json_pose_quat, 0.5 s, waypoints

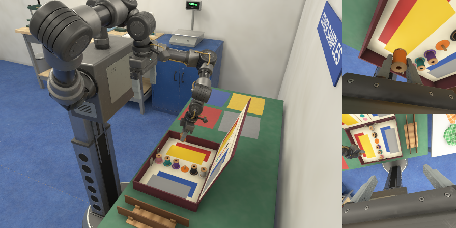R 343 -178 1362, 0 0 -100, 0 -100 0, 110. L 380 144 911, -29 -11 -95, 36 -93 0, 31. Base. Camera 699 -841 1752, -30 77 -56, 93 37 0
{"right": {"position": [0.343, -0.178, 1.362], "rotation": [0.001, -1.000, 0.001, -0.002], "gripper": 0.110}, "left": {"position": [0.380, 0.144, 0.911], "rotation": [0.029, 0.971, 0.181, -0.155], "gripper": 0.031}, "base": [0.000, 0.000, 0.000]}

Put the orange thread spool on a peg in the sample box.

{"right": {"rotation": [0.002, -1.000, 0.001, -0.002]}, "left": {"position": [0.437, 0.020, 0.896], "rotation": [0.025, 0.975, 0.159, -0.154], "gripper": 0.023}}
